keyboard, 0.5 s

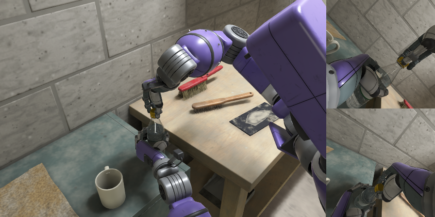R -45 484 643, -1 100 -1, -49 0 87, 20, tips 14 30 124, 22 64 126, 4 65 125, -12 59 122. L -46 575 650, 24 11 97, 97 4 -24, 44, tips 14 -14 124, 21 -72 125, 4 -73 125, -11 -75 121. Camera 1585, -2 59 80, 100 4 0

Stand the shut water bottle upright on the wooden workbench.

R> a1 r1 e20 x15 thumb 2 0 0 index 0 1 1 L> x15 thumb 2 0 0 ring 0 -1 1
